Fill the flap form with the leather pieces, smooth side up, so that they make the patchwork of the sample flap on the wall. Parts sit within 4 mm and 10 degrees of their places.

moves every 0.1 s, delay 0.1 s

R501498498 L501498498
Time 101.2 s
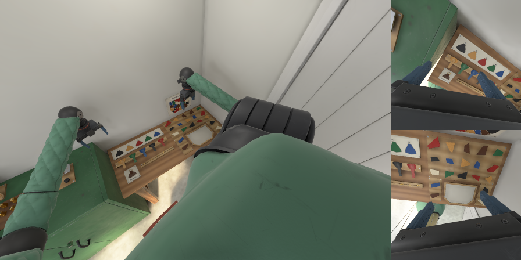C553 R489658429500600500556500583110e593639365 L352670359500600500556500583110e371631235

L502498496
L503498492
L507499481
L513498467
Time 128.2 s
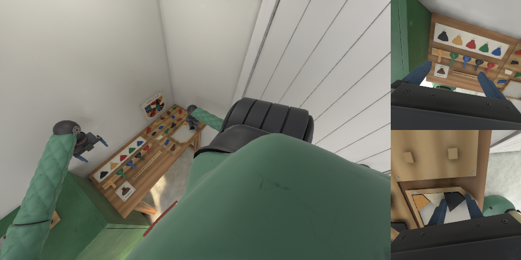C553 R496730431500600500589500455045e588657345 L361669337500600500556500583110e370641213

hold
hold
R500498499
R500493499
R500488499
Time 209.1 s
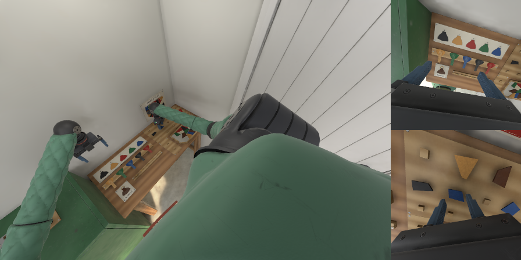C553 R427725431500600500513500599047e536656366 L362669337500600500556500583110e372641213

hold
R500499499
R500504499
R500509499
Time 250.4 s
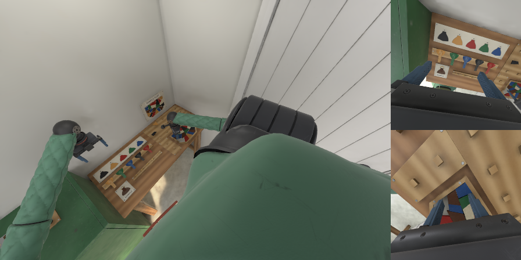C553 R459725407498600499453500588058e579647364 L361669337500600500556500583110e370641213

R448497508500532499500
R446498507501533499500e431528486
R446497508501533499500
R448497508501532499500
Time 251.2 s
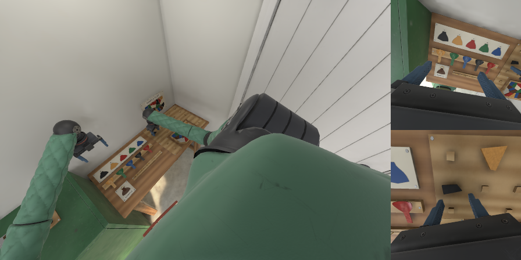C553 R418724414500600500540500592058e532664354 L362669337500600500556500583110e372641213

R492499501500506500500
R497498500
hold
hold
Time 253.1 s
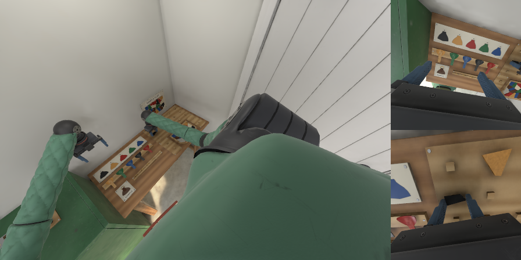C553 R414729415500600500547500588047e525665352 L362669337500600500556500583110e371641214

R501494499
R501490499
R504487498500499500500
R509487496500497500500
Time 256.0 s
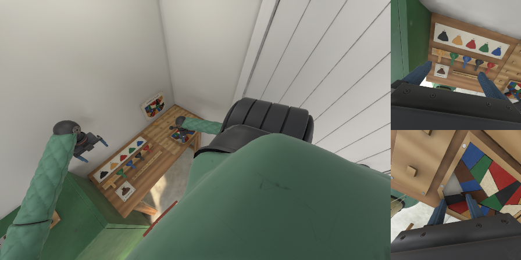C553 R477729401500600500485500599047e592650353 L361669337500600500556500583110e371641214

hold
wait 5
R501499498
R502500498500499499500
R502501499
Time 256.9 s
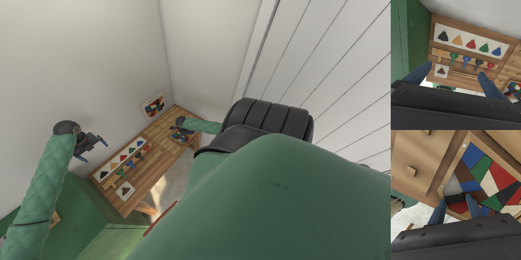C553 R477729401500600500485500599047e592650353 L361669337500600500556500583110e370641214

R501501499500500500500
hold
hold
hold
R500498499500500500504
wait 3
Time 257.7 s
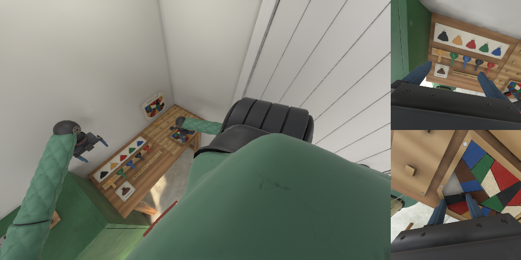C552 R478730401500600500484500599047e592650353 L361669337500600500556500583110e370641214

hold
hold
hold
hold
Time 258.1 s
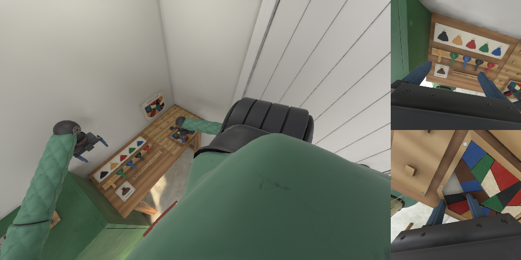C553 R477730401500600500484500599051e592650353 L361669337500600500556500583110e370641214

R500496498
R500490498
R501489499
R501493499
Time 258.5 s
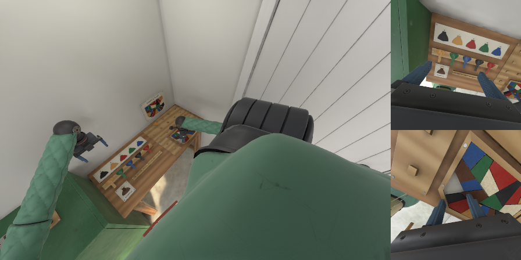C553 R477728401500600500484500599051e593649353 L361669337500600500556500583110e370641214

hold
hold
hold
R500495499
R500492499
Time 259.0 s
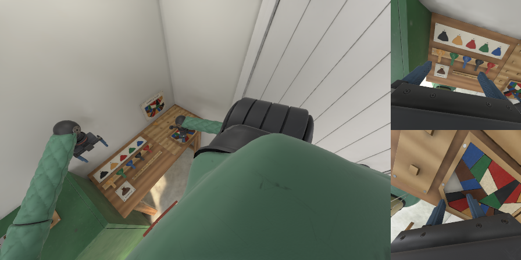C553 R478727401500600500484500599051e593649353 L361669337500600500556500583110e370641214

R497491501500501500500
R493492504501503500507
R482494510501508501500
R471496516501513501500
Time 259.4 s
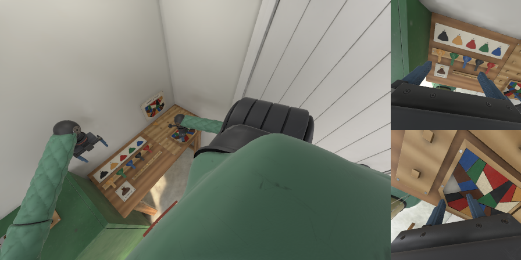C552 R475724402500600501488499599051e592649354 L361669337500600500556500583110e370641214

R459497523501517501500e449525501
R453498528502519502500e441525501
R450498529502521502500
R450497529502521502500
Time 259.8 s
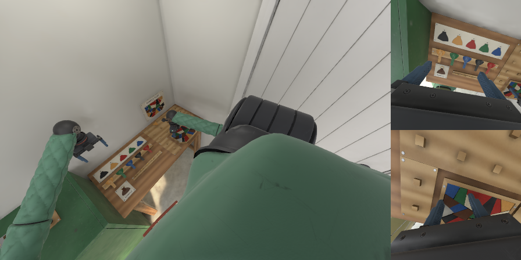C553 R457724413498600502513498599058e574657354 L361669337500600500556500583110e371641213

R450498529502521502500
R450498529502521503500
R450497529501522503500
R450497529501522503500
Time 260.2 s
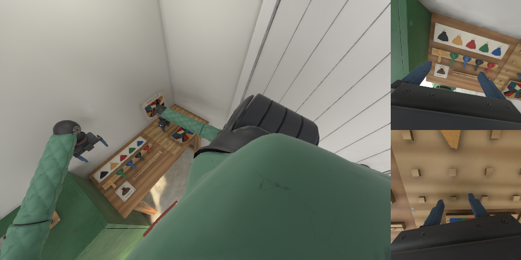C553 R436724426496600504544498590058e549663355 L362669337500600500556500583110e371641213

R452498528502520502500
R455498526502519502500
R464499521501516503500
R474500515501512502500
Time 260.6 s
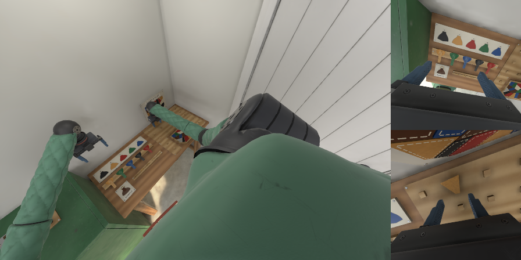C553 R416724438494600506568499573058e524662357 L362669337500600500556500583110e372641213

R485500509501507501500
R493499503501503501500
R498500501
hold
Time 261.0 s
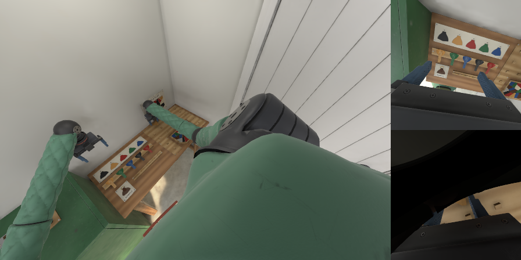C553 R410725441493599508575500566058e514660358 L363669337500600500556500583110e372641213

hold
hold
R501504499
R501509499
R501508499
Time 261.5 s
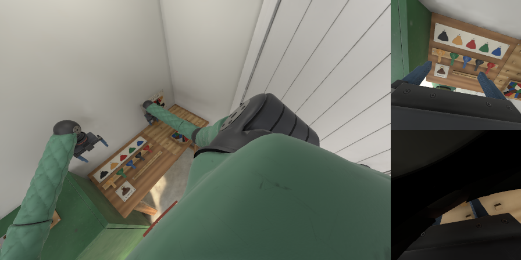C553 R410726442493599508575500566058e513660358 L362669337500600500556500583110e372641213

R500503499
hold
hold
hold
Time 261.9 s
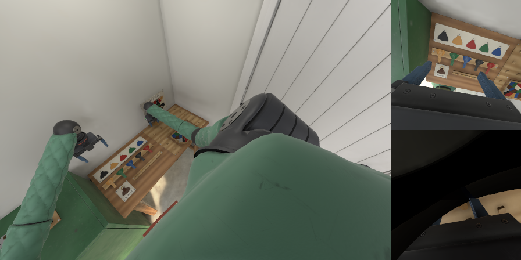C553 R410729442493599508575500566058e512660358 L362669337500600500556500583110e372641213

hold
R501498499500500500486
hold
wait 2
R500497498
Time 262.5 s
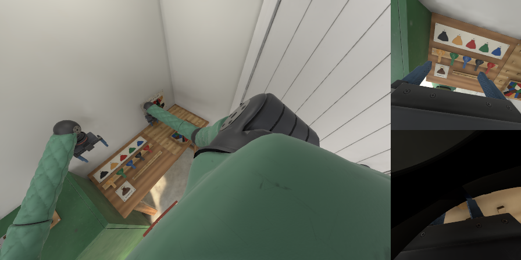C553 R410729442493599508575500566046e513660358 L362669337500600500556500583110e372641213

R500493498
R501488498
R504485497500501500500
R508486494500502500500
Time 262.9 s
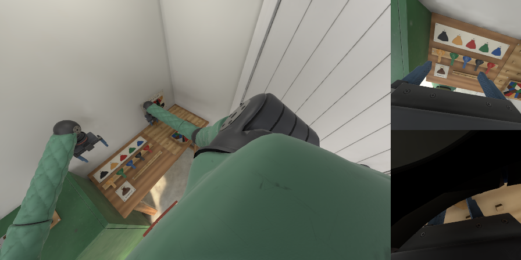C553 R410726441493599508575500566046e513660358 L362669337500600500556500583110e372641213

R519490486500506500500
R531496478500510500500
R542498470500513500500
R548498465500514500500
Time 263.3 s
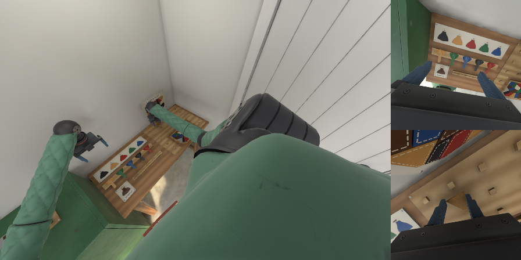C553 R420723435494599508582500558046e522664354 L363669337500600500556500583110e372641213

R551499463500515500500
R551499463500516500500
R551500462499517499500
R550500464499516499500
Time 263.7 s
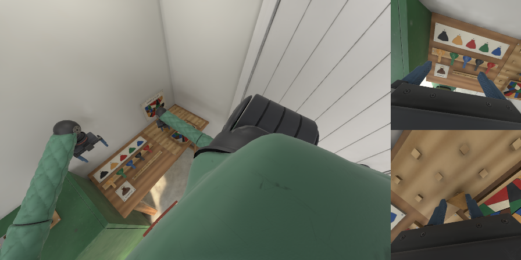C552 R441723420496599510593500538046e543672340 L362669337500600500556500583110e371641214

R550500464500515500500
R548501465500514500500
R539506472500512499500
R529511479500509499500
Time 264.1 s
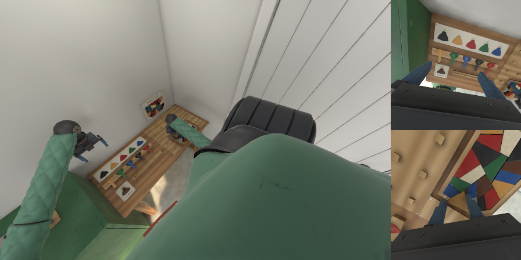C552 R462723406498599510599500517046e560677322 L362669337500600500556500583110e371641214

R517512487500506500500
R509509493
R503504497
hold
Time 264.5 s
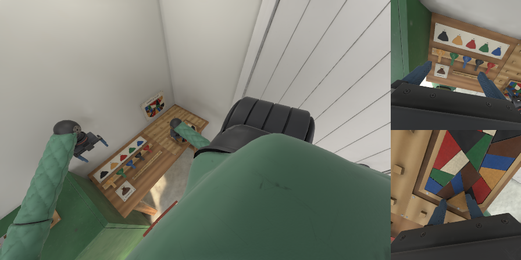C552 R468728401499599510600500509046e566678314 L361669337500600500556500583110e371641214

hold
hold
hold
hold
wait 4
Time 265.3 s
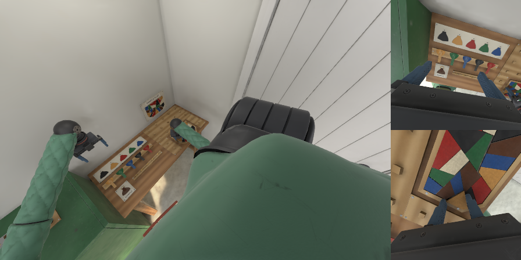C552 R468729401499599510600500509046e566678314 L362669337500600500556500583110e371641214

R500501499500501500500
R499502499
R499501499
hold
hold
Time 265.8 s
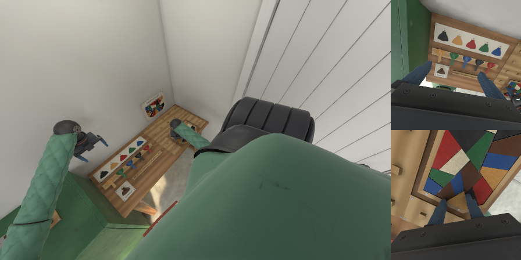C552 R468730401499599510600500509046e565678314 L362669337500600500556500583110e371641214

hold
R501499499501500500504
hold
hold
hold
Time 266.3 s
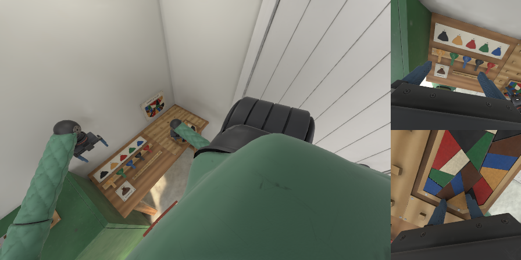C552 R468730401499599511600500509050e565678313 L362669337500600500556500583110e371641214

R500495498
R500490498
R500489499
R500493499
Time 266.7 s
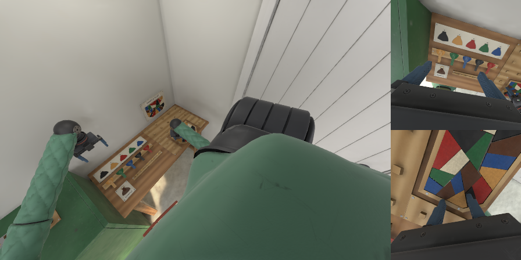C552 R468728401499599511600500509050e566678313 L362669337500600500556500583110e371641214

hold
R501498499
hold
hold
R500493499
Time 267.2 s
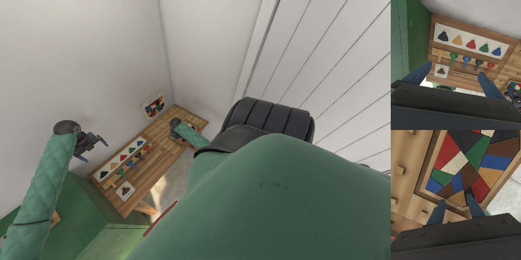C552 R468727401499599511600500509050e566678314 L362669337500600500556500583110e371641214

R501487499500499500540
R506479499499496499540
R511473499498493499540
R515467500497490499540
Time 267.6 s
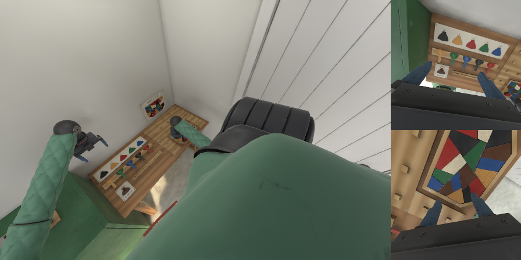C552 R470720401499600510599499513081e567677315 L362669337500600500556500583110e371641214

R519465500496487499500
R521464501496485499500
R521465501496485499500
R519470500497487499500
